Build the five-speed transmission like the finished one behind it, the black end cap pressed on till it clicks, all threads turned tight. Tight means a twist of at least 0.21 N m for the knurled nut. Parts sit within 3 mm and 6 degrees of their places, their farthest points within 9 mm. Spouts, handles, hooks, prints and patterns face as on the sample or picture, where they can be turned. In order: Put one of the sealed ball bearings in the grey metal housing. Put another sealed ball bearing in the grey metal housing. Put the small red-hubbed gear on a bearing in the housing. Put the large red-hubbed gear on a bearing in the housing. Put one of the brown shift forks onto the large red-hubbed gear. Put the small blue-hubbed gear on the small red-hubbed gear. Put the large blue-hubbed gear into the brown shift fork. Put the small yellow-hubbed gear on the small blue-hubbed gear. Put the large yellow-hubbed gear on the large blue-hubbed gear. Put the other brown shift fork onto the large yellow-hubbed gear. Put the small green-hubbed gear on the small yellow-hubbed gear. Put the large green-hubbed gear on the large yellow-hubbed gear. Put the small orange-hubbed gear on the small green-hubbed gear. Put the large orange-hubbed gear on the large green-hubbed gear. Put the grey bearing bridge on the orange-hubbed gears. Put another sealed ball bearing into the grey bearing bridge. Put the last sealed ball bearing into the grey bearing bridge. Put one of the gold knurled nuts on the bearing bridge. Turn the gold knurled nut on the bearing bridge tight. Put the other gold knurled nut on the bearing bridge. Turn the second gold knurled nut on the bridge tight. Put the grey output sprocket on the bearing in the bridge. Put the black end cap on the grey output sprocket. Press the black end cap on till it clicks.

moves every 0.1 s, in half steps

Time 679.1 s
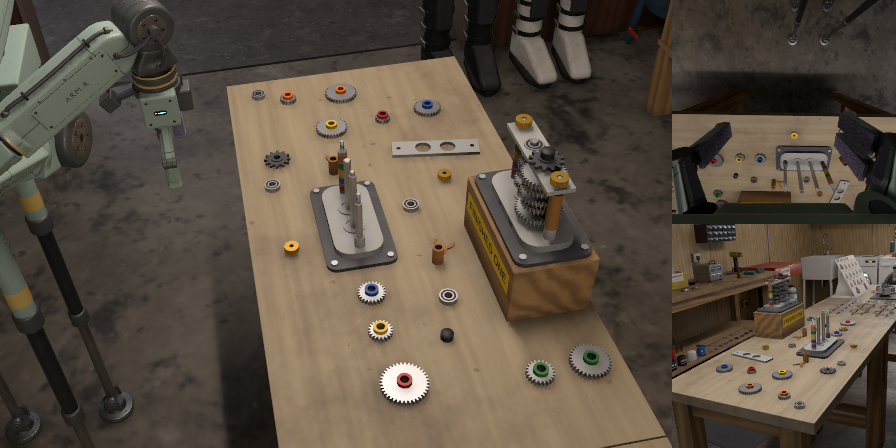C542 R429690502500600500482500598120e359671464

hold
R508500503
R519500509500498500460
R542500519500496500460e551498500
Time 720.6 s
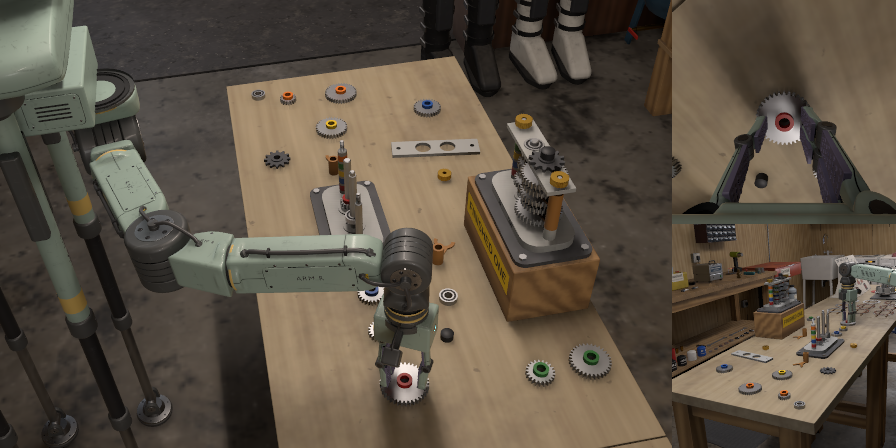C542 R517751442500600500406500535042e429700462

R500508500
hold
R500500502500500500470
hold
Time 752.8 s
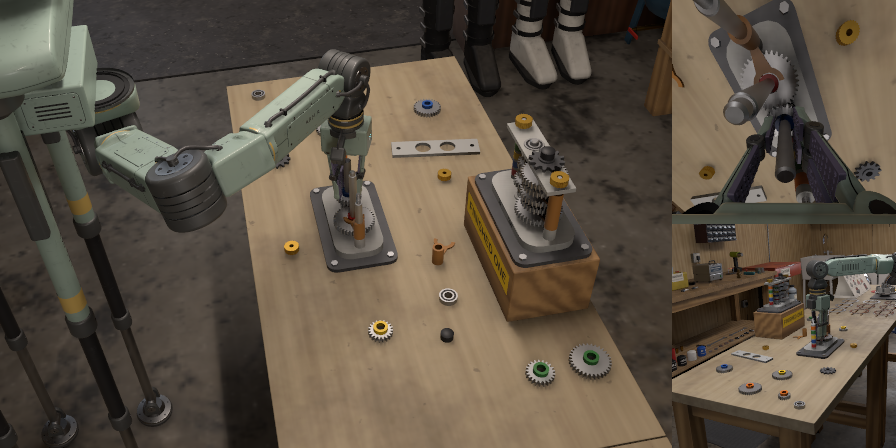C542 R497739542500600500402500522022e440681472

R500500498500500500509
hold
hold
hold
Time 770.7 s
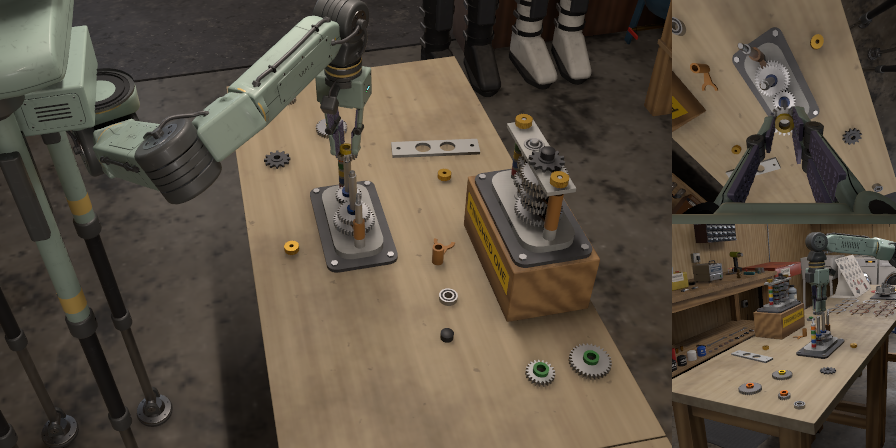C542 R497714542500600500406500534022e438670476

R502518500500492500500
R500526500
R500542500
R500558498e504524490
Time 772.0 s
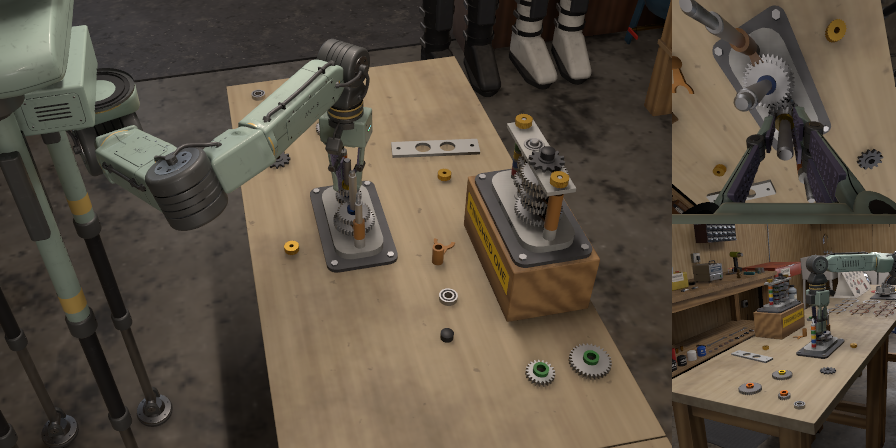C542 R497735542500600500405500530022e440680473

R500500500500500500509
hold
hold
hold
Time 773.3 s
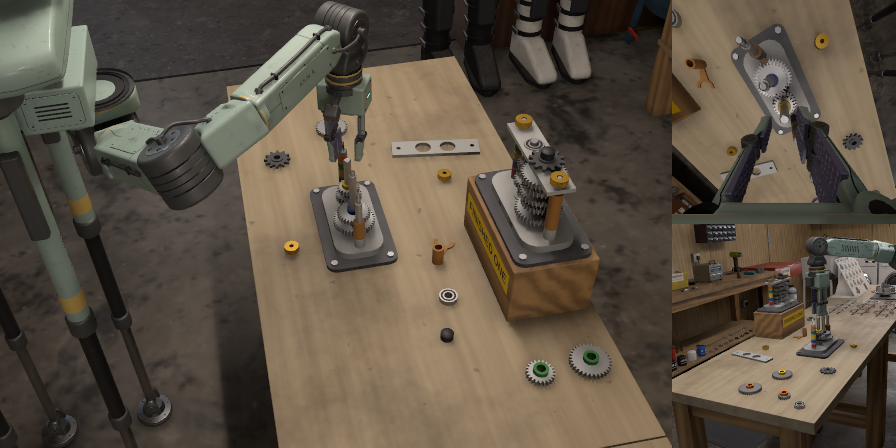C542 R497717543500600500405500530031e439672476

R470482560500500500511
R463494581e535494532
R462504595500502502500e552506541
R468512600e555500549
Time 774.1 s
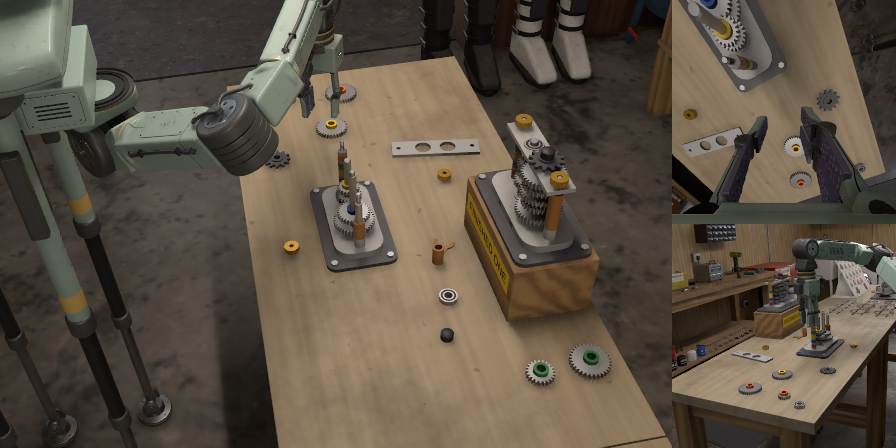C542 R485719580500600500405500532042e459672495

R498536599500502500500
R503542596e552522579
R509552593502502500500e552542579
R515560585
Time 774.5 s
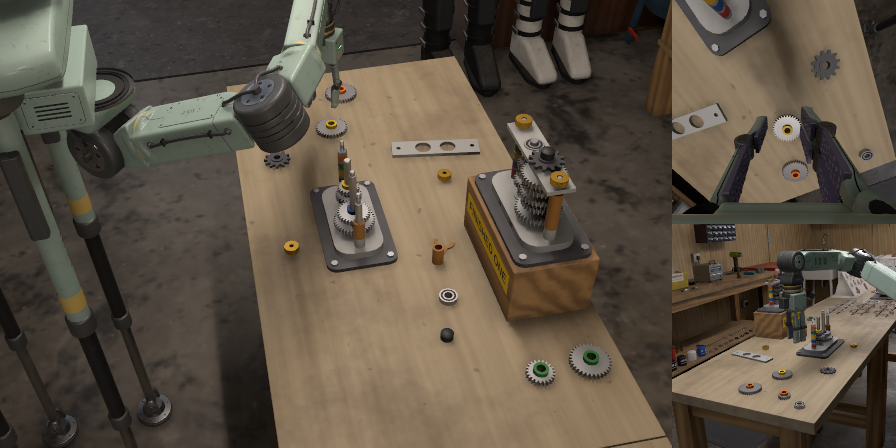C542 R486728601499600499406500533042e470677513

R515566573502502498500
R513568557
R510562538
R507546517
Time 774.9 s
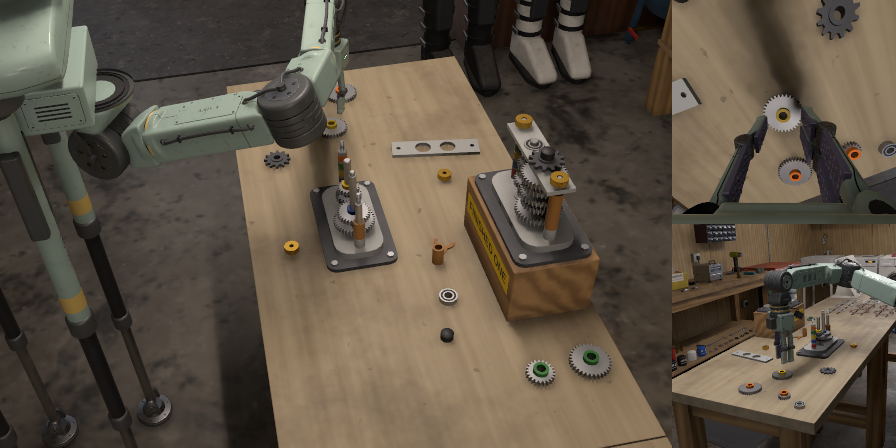C542 R488742614500600500406500534042e476684524

R504524503
hold
R500502500500500500500
hold
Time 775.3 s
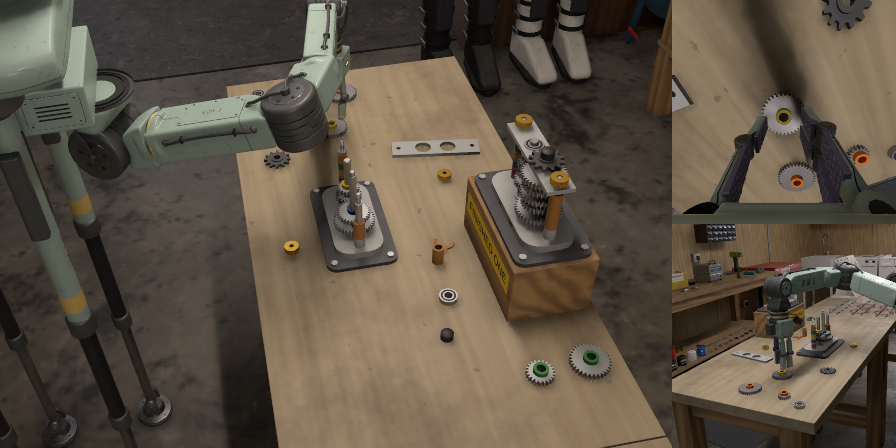C542 R488745614500600500406500534042e477686524

hold
R502506500
R502514502e500498500
R502524502
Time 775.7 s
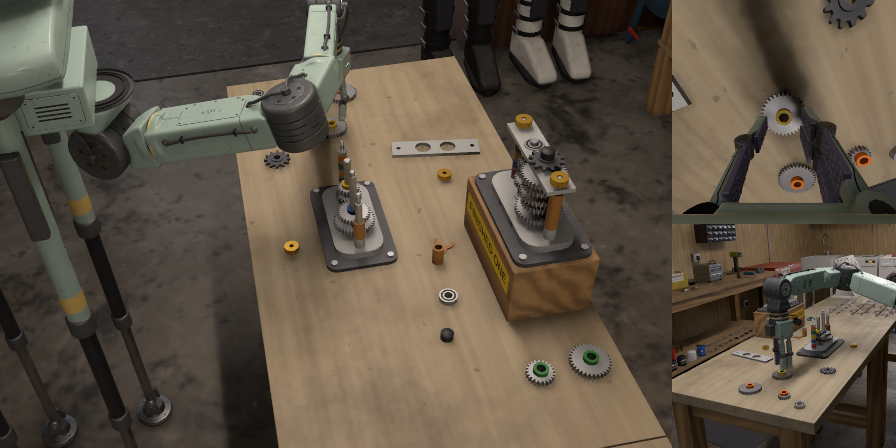C542 R489746615500600500406500534042e477686525

R500530500
R500526500
R500518500
hold
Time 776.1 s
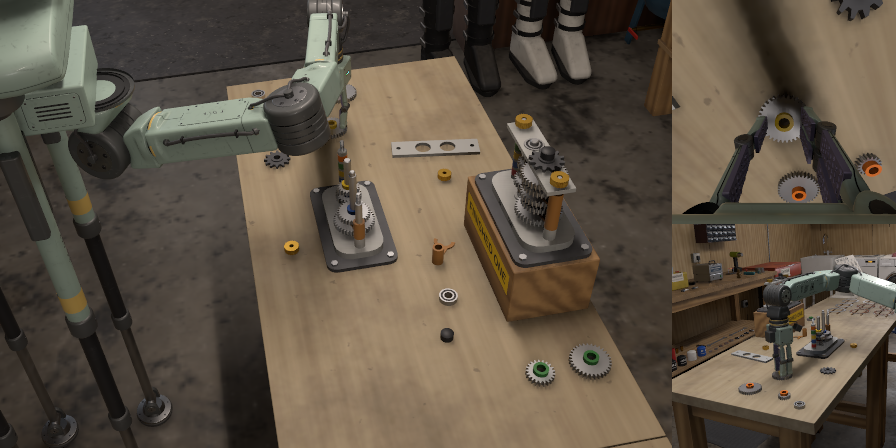C542 R489751615500600500406500534042e478688525

R500504500
hold
R500500500500500500470
hold
hold
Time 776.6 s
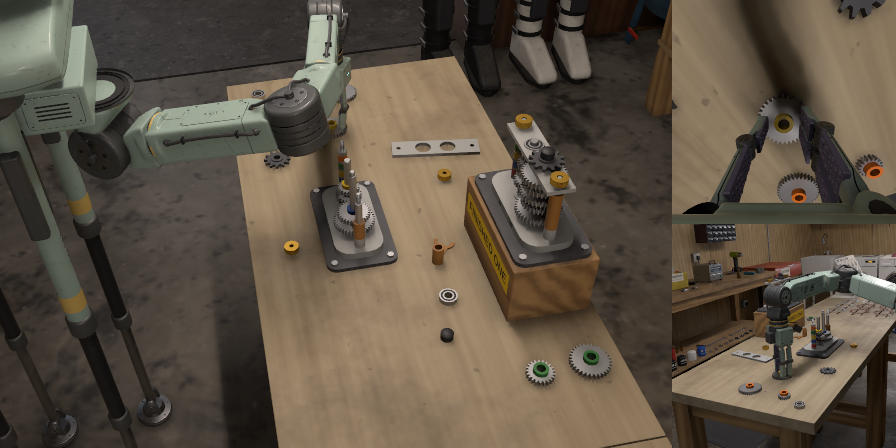C542 R489752615500600500406500534037e478689525

hold
hold
hold
hold
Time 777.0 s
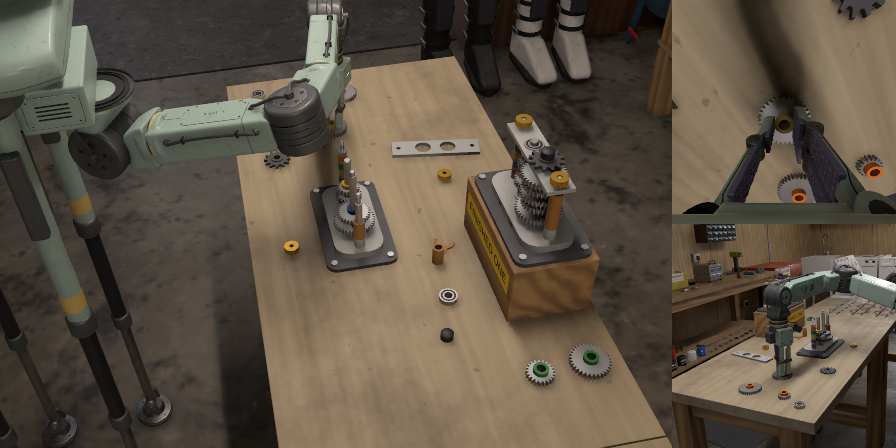C542 R489752615500600500406500534023e478689525

hold
R500494500
R500480500
R501456494
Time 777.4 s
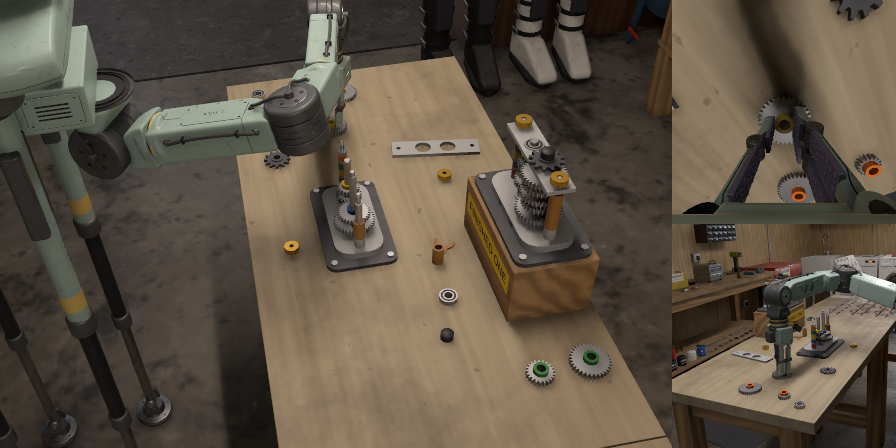C542 R489751615500600500406500534022e477688525

R502430486500502500500e488464488
R505410470e482454475
R506402452500502500500e476454462
R508410435500502500500e472462449
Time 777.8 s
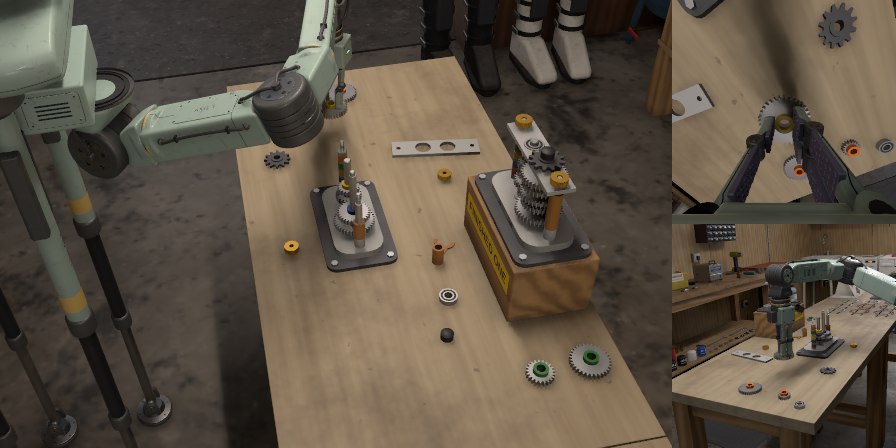C542 R489733609500600500406500535022e474680520

R510418425500502500500e469470442
R512424415500504500500e464474435
R511432409e460478433
R511442405498504502500e460486433
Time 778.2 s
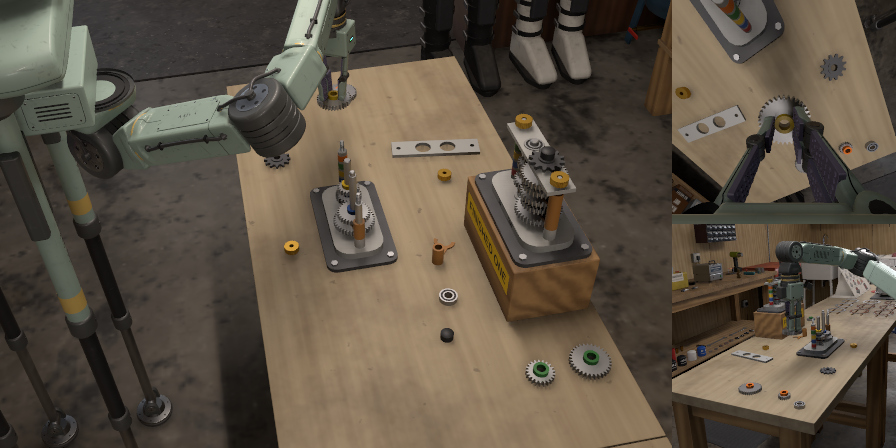C542 R492718591500600501407500537022e466675506

R512448399e458490434
R513456395498504500500e456496434
R513460391e452500434
R515470393500502500500e453506438
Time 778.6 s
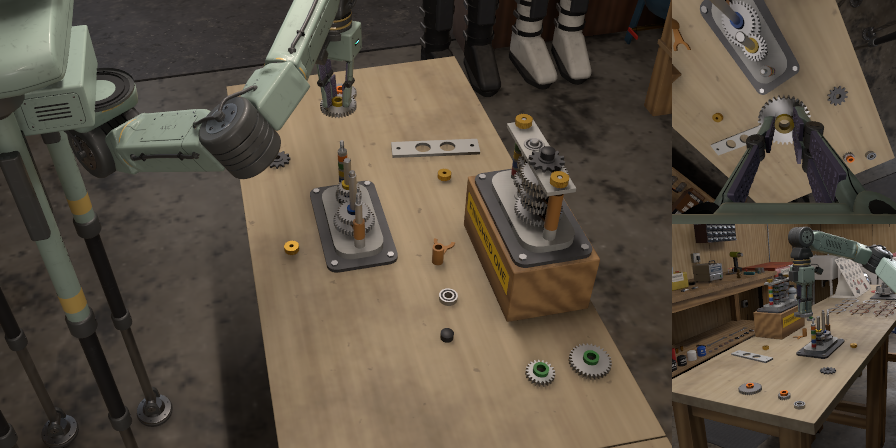C542 R494708570500600500408500540022e457674492

R516476389500504502500e451510439
R514484389e448508443
R514492389498502500500e436492445
R513504393498502500500e437496449
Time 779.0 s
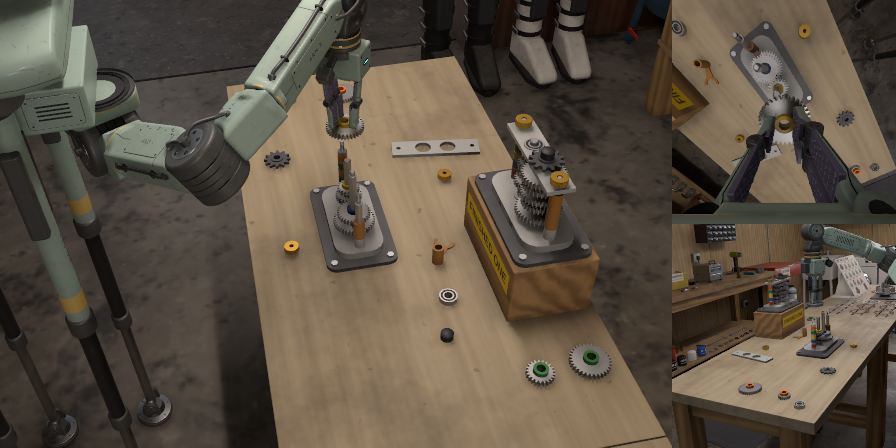C542 R497704546500600500409500541022e445675479

R512518403e448512455
R510528425500502500500e467524466
R507526457e475512478
R503518482e483496491
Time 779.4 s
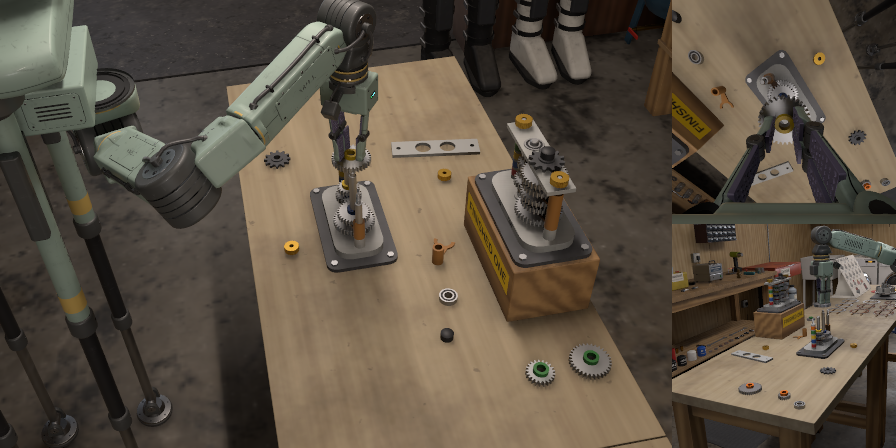C542 R499709530500600501409499542022e437678472

R501508494498500500500
hold
hold
hold
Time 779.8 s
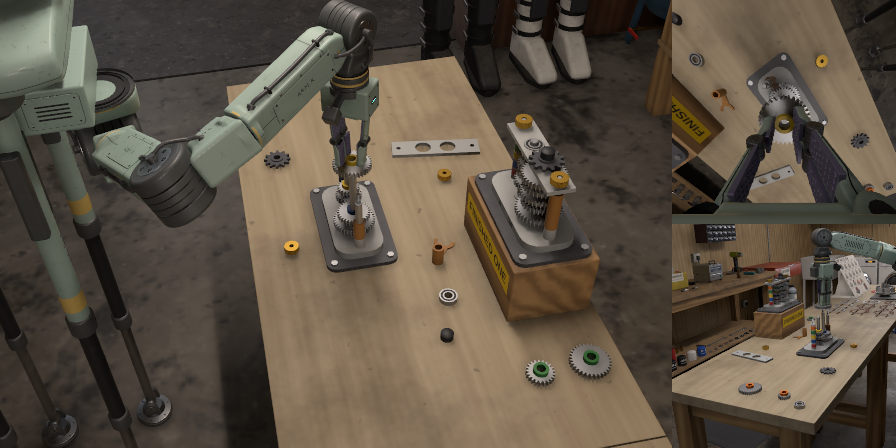C542 R499711529500600500409500542022e436677471

R500506502
R500516502
R500522500
R500522500
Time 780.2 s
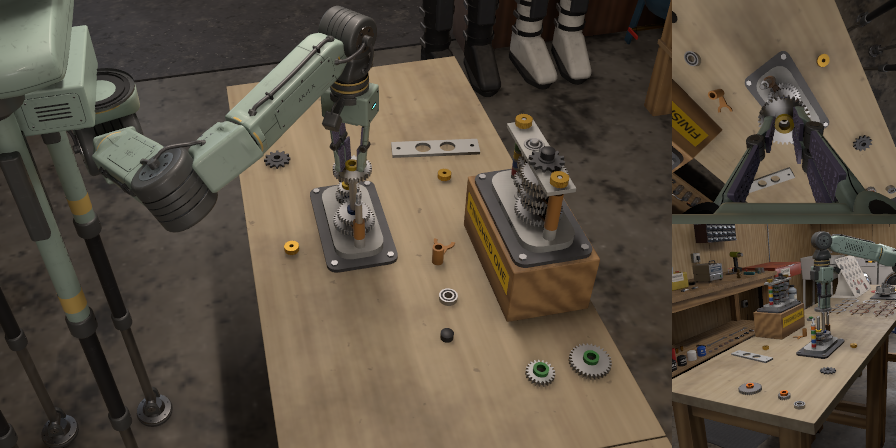C542 R499714530500600500409500542022e436678471

R500526500
R500532500
R500548500e497518491
R498562500e496524489
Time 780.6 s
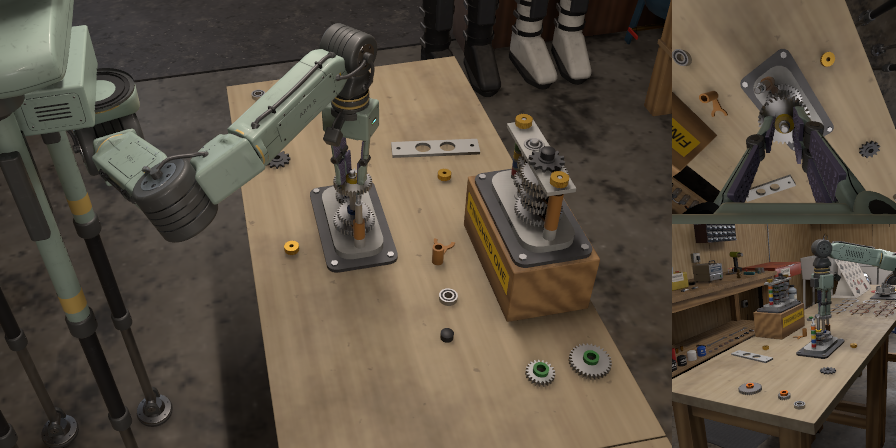C542 R499723530500600500409500542022e436682469

R500568500e500532490
R500560500e500532490
R500542500e499520494
R500522500
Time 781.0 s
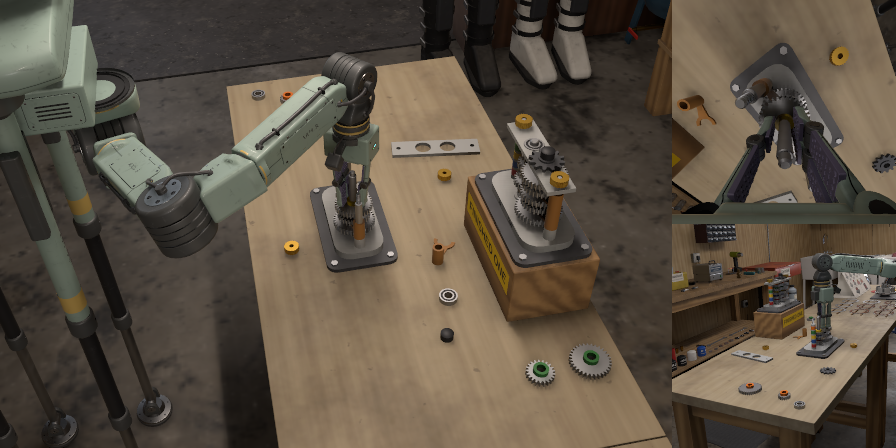C542 R499734530500600500409500542022e436688467

R498508500
hold
hold
R500502500500500502510
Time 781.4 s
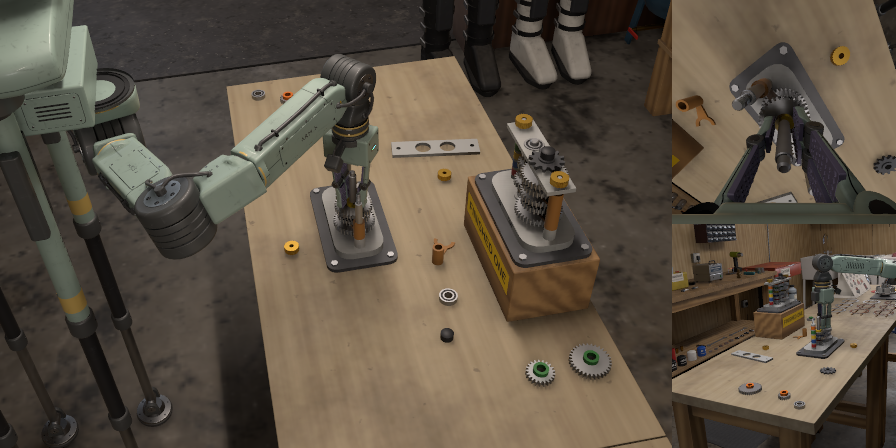C542 R499735530500600500409500542023e435688467

R500502500500500500509
hold
R500500500
R500494500
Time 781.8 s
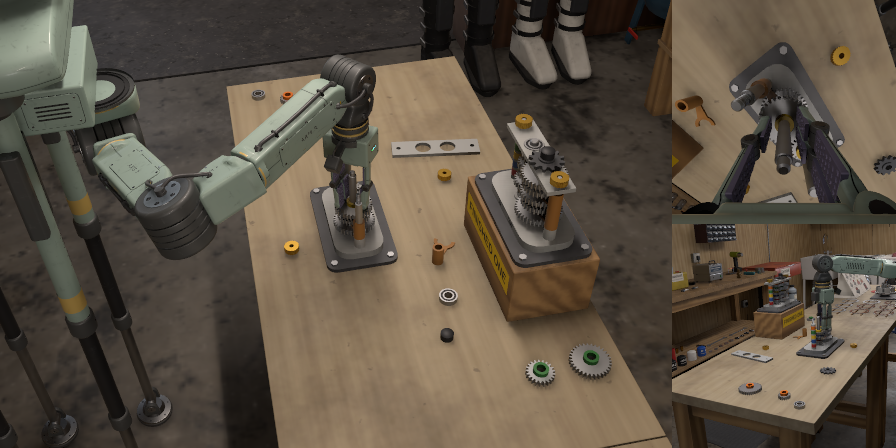C542 R499735530500600500409500542032e435689467

R500482500
R500458500
R500430500e502462512
R500418502e502456514
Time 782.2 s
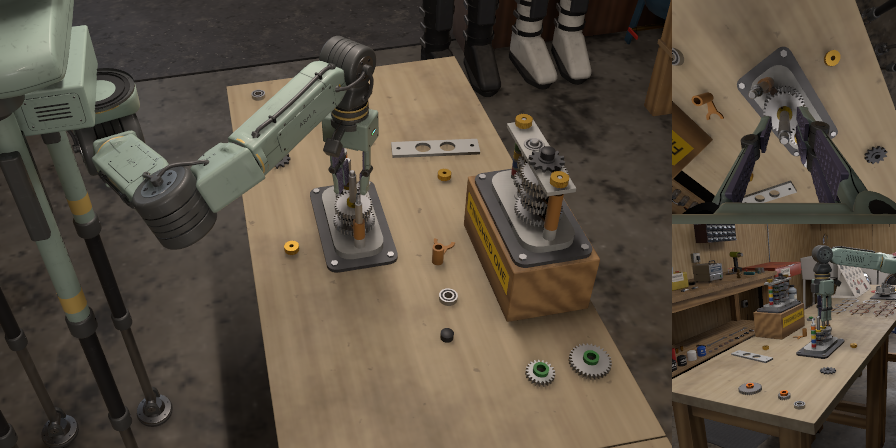C542 R499724529500600500409500542032e435685468

R500422502e502460514
R504440499500506502500e502470512
R511464494500516502500e502478511
R520480489500526500500e503484509
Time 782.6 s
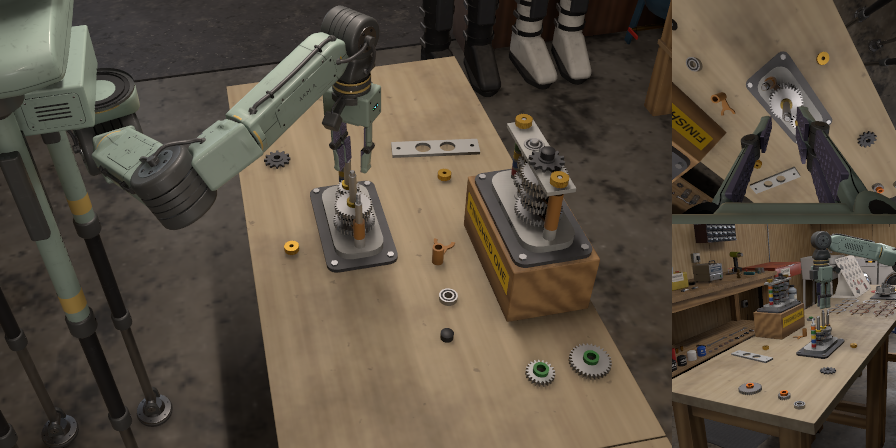C542 R501713529500600500413500549032e436678471

R529488484500532500500e503484509
R533492481500536500509
R533498481500538500500
R533502481500538500500
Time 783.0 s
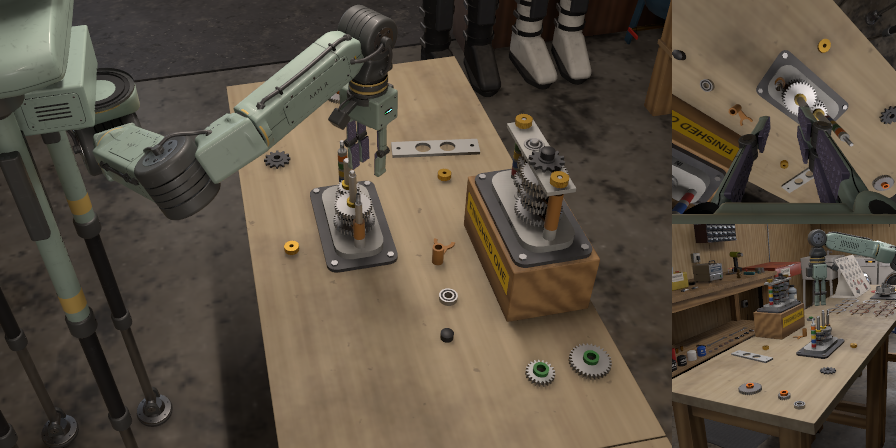C542 R508712525499600500429499570039e437675473

R535504481500538500500
R535508481498538498500e509492509
R535510481498538498500e508488511
R533510481500538500500
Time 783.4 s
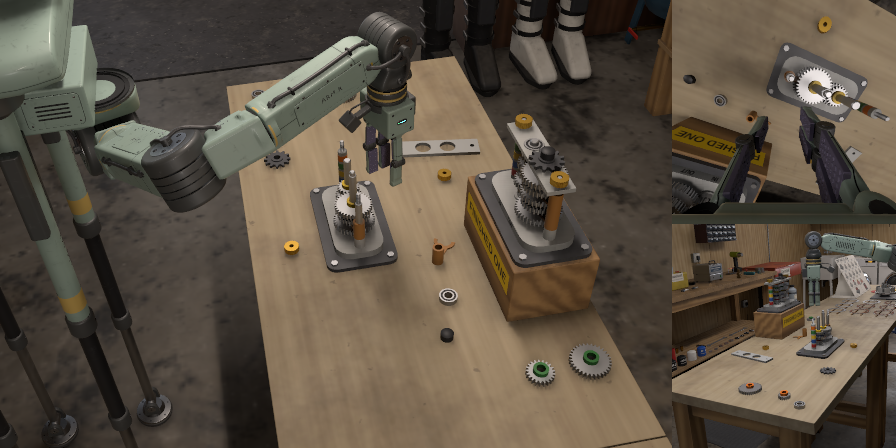C542 R515713521500600500451500587041e440674475

R531512481500538500500
R531516483500538498500
R531518483500538498500
R531518485500536500500
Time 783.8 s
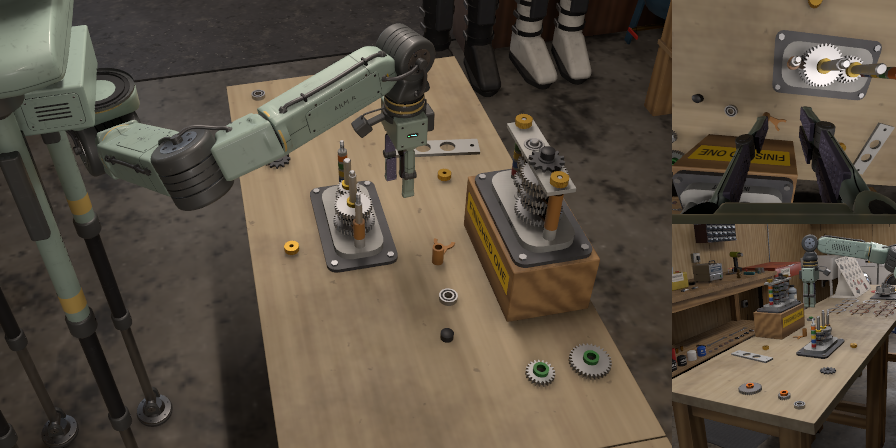C542 R522717517500600500478500597041e442674477

R531520483498538500500e513500510
R529522484498538500500e511498510
R527522484500538498500e511506506
R527526486500538498500e511508506
